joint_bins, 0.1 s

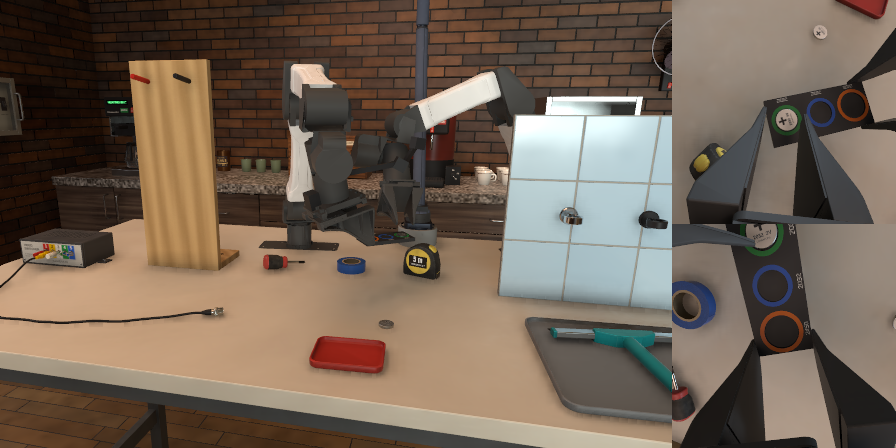R joints 17 23 82 81 77 76, 362 -124 113, -17 19 -97, 86 51 -5, 43. L joints 74 23 90 58 131 -101, 314 -50 136, 66 7 -75, 14 -99 2, 29. Camera 1183 -95 333, -97 -10 -24, -10 99 0

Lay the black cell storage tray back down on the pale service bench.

128 128 128 128 128 128 113 130 124 128 133 128 130 99
